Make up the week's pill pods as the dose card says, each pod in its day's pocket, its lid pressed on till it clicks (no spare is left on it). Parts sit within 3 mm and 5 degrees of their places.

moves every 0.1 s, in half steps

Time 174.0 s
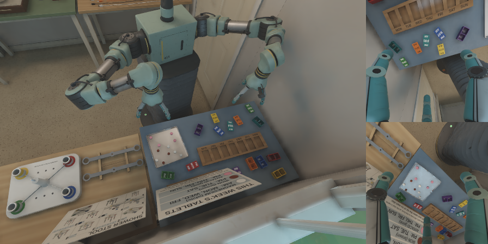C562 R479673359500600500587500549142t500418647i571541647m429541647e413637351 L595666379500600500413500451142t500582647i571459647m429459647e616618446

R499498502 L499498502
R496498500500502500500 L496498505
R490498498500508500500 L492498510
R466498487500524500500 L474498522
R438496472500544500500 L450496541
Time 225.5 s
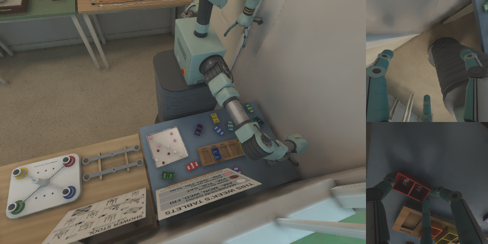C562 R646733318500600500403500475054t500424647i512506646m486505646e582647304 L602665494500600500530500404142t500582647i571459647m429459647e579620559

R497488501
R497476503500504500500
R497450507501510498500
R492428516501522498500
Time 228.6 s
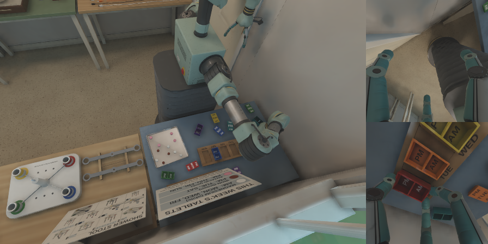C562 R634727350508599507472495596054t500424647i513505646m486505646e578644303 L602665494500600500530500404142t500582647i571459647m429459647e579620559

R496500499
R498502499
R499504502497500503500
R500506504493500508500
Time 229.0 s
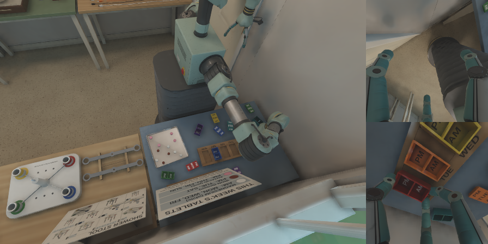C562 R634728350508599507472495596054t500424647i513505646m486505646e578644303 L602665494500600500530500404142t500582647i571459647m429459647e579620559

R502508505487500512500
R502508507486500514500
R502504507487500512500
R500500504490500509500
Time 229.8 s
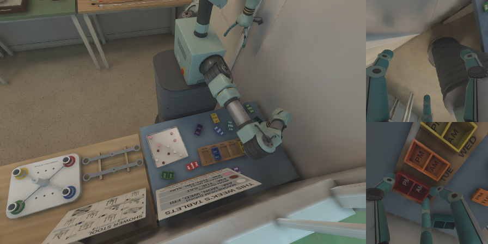C562 R634730350499600498472502596054t500424647i512505646m486505645e585650306 L602665494500600500530500404142t500582647i571459647m429459647e579620559

Rt500503501i501503501m501504502
Rt500506504i502506501m502507502
Rt500513506i503507502m503508503
Rt500515506i503504501m503505501
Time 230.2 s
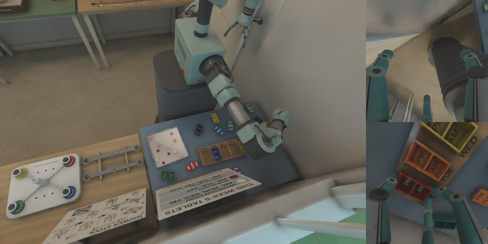C562 R635730350499600498472502596057t500426649i514511647m487511648e585650306 L602665494500600500530500404142t500582647i571459647m429459647e579620559

R497498503t500511505i501499501m500498500
Rt500502502i500494499m499495498
R496500505502500501500t500490497i499488498m498490497
Rt500475488i498485496m496488496
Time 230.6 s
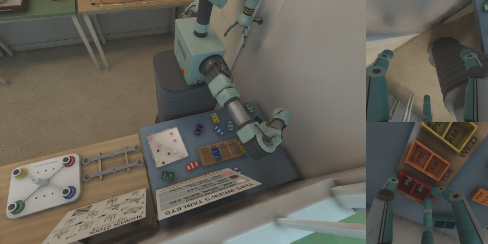C562 R634729350499600497472502596057t500424651i514510647m487510647e586650306 L602665494500600500530500404142t500582647i571459647m429459647e579620559

Rt500473486i497485495m496487495
Rt500478486i497489495
Rt500501500i497497498m500499500
hold
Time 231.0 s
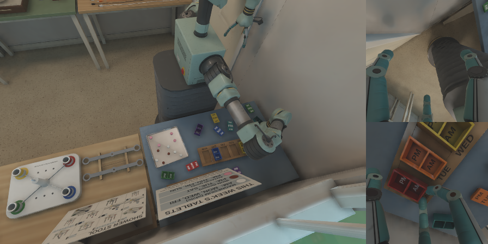C562 R634730350499600498472501596070t500399637i512498643m484498643e585650306 L602665494500600500530500404142t500582647i571459647m429459647e579620559

Rt500514509i502517505m505513505
Ri505522506m503509503
Rt500507504i504519505m502506502
R496496505t500505502i501501501
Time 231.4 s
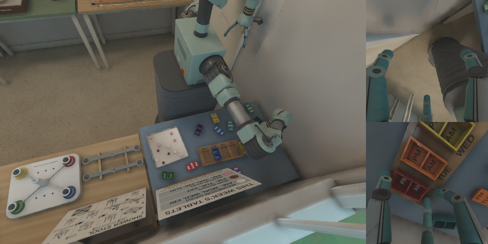C562 R634730350499600498472501596068t500414646i515519649m487509647e585650306 L602665494500600500530500404142t500582647i571459647m429459647e579620559

R496496509i499491498m499499500
R496496511t500501500i498490498
Rt500497498i499494498
Rt500494497i499497499
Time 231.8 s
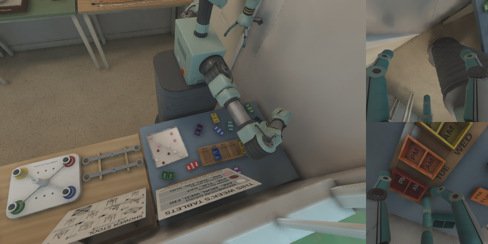C562 R634730351499600498472501596064t500413645i514509647m487508647e586650306 L602665494500600500530500404142t500582647i571459647m429459647e579620559

R497498503t500493496
hold
Rt500503502
Rt500507504
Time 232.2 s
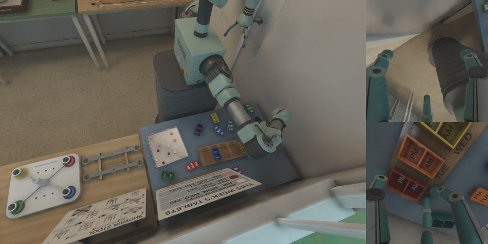C562 R634730352499600498472501596066t500408643i513508647m487508647e586650306 L602665494500600500530500404142t500582647i571459647m429459647e579620559

Rt500508504
Rt500505502
Rt500503501
R497498501t500500499
Rt500498499
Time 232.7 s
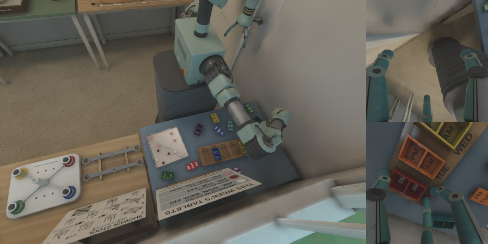C562 R634730351499600498472501596064t500412644i513508647m487508647e586650306 L602665494500600500530500404142t500582647i571459647m429459647e579620559

Rt500496498
Rt500496499
Rt500502501
Rt500506503
R497488501t500507503
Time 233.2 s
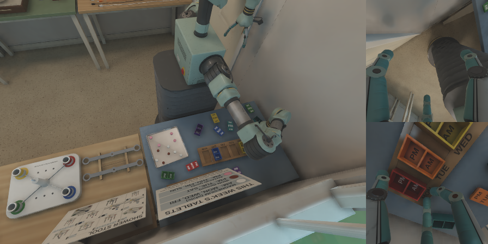C562 R634730351499600498472501596064t500411645i513508647m487508647e586650306 L602665494500600500530500404142t500582647i571459647m429459647e579620559

R499478502
R499462515500496500500t500501501
R501450530500490500500t500498499
R508454569501480498500t500495498
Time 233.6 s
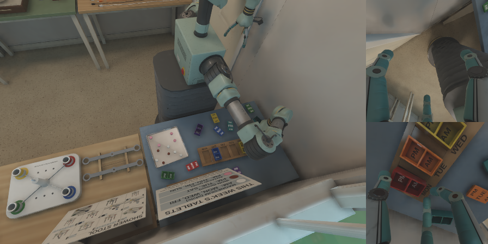C562 R634725353499600498470501596064t500412645i513508647m487508647e586649306 L602665494500600500530500404142t500582647i571459647m429459647e579620559

R514468608503466499500t500494497
R518488644503456499500
R518502661502450501500t500511505
R513520651504454501500
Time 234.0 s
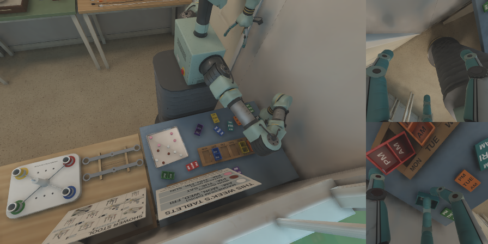C562 R637722372500600498451501587068t500405641i513508647m487508647e600658313 L602665494500600500530500404142t500582647i571459647m429459647e579620559

R513524618503464499500t500515506
R506524575503478499500t500506503e556528549
R500518539503488499500t500502501e530516528
R499510515t500498500
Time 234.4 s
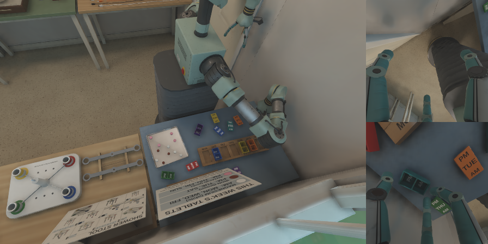C562 R639726387500600499438501579060t500417647i513508647m487508647e611664323 L602665495500600500530500404142t500582647i571459647m429459647e579619559

R498504506
Rt500499500
hold
hold
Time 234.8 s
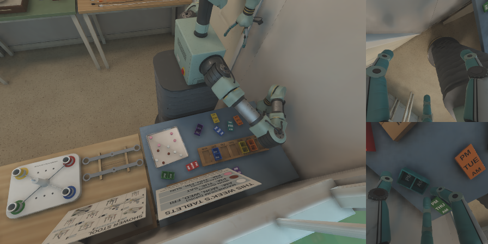C562 R639727387500600500438500578061t500415646i513508647m487508647e611664323 L602665494500600500530500404142t500582647i571459647m429459647e579620559

hold
R498504499
R498512499
R498522499
R497526501
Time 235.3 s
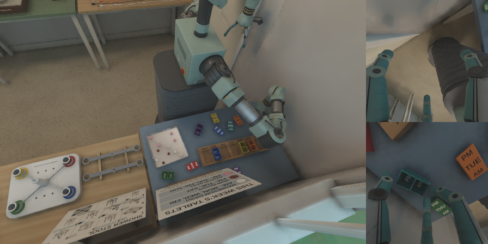C562 R639729387500600500438500578061t500415646i513508647m487508647e611665323 L602665494500600500530500404142t500582647i571459647m429459647e579620559

R497524501
R497518501
R497512501
hold
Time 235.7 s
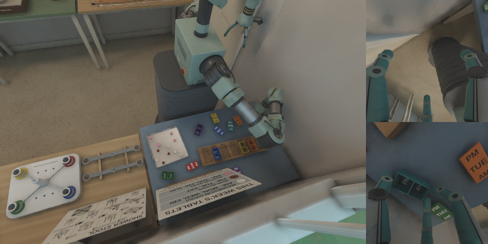C562 R639733387500600500438500578061t500415646i513508647m487508647e610667323 L602665494500600500530500404142t500582647i571459647m429459647e579620559

hold
hold
hold
R497496501t500507500
hold
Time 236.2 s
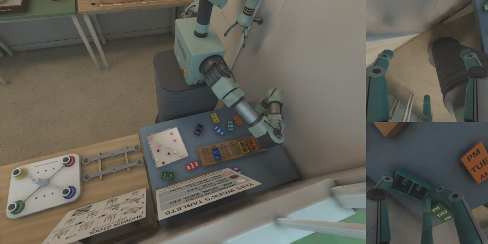C562 R639733387500600500438500578059t500419647i513508647m487508647e610667323 L602665494500600500530500404142t500582647i571459647m429459647e579620559

Rt500508500
Rt500514500
Rt500515499
Rt500516498m501499499
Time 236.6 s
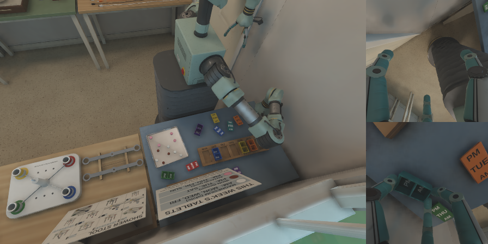C562 R639733387500600500438500578055t500429645i513511647m486511647e610667323 L602665494500600500530500404142t500582647i571459647m429459647e579620559

Rt500519498i500495499m501496498
Rt500519500i500491497m501492497
Rt500518504i500487496m501487496
Rt500514507i500482495m501482496
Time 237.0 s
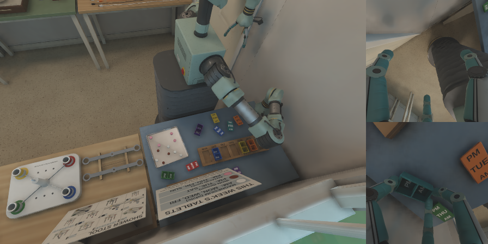C562 R639733387500600500438500578054t500431645i514511647m487512647e610667323 L602665494500600500530500404142t500582647i571459647m429459647e579620559

Ri498481495m502480495
hold
hold
R497490501 L493498508
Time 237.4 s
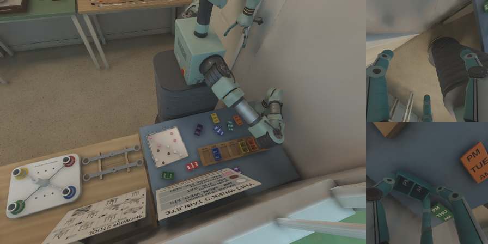C562 R639733387500600500438500578054t500425646i514506646m487506646e610667323 L602665494500600500530500404142t500582647i571459647m429459647e579620559

R498478499 L488498521
R496452494 L474498550
R494428483 L461498579
R487410455 L451498601
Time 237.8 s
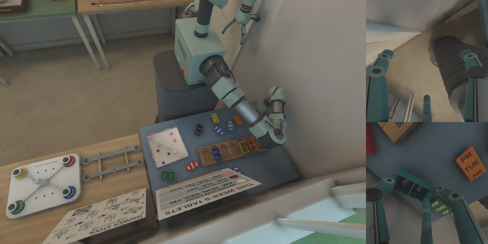C562 R639726386500600500437500578054t500425646i514506646m487506646e610664322 L599665502500600500530500404142t500582647i571459647m429459647e573620564

R484406425 L447498606
R478418400 L457498584
R477438393499500502500 L470498555
R482460412 L483498528
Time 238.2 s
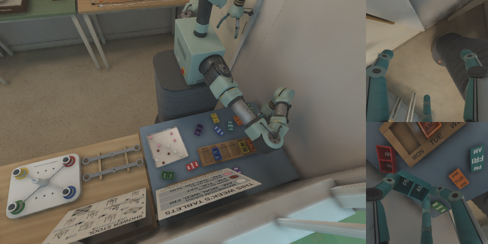C562 R636713371500600500438500578054t500425646i514506646m487506646e599655313 L592665515500600500529500404142t500582647i571459647m429459647e558622574

R489476440
R494486470
R496492488
hold
